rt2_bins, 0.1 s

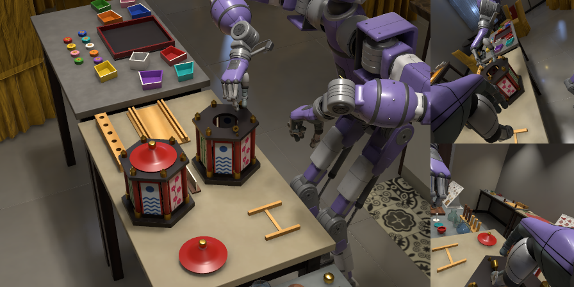R 431 51 208, 7 39 -92, 78 55 29, 21, tips 15 20 124, 15 68 125, 6 44 74, -10 40 66. L 347 293 223, 0 0 -100, -34 94 0, 31, tips 15 -24 125, 24 -70 125, 6 -70 126, -10 -41 66. Base. Camera 1097 1449 1270, -30 -73 -61, -92 40 -2

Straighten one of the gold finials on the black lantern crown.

0 129 129 128 137 132 117 213 128 128 128 128 129 128 128 128 128 128 128 128 128 128 128 128 128 128 172 128 128 128 128 128 128 128 128 128 128 128 128 128 128 128
